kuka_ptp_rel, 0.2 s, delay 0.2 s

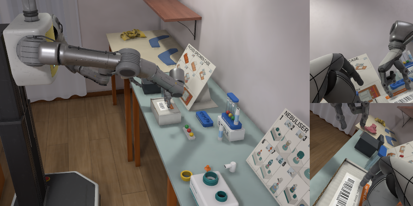R joints 83 22 -123 48 -3 45 84, 696 22 85, -5 1 -100, -3 100 1, 34, tips 13 16 135, 16 85 136, 7 47 80, -11 43 71. L joints 10 38 -48 120 -39 -50 89, 579 131 168, 63 -29 -72, -76 -7 -64, 23, tips 14 -24 135, 16 -78 136, 7 -47 81, -11 -44 71. Torso joints 796. Base. Camera 410 -1562 965, 12 87 -48, 99 -14 0

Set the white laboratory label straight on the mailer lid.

R: PTP_REL {A1 -0.12, A2 0.05, A3 0.04, A4 0.08, A5 -0.05, A6 -0.09, A7 -0.07}
R: GRIP(32.7)
L: PTP_REL {A1 0.05, A2 -0.03, A3 -0.01, A4 -0.05, A5 0.04, A6 0.00, A7 -0.01}
L: GRIP(38.8)
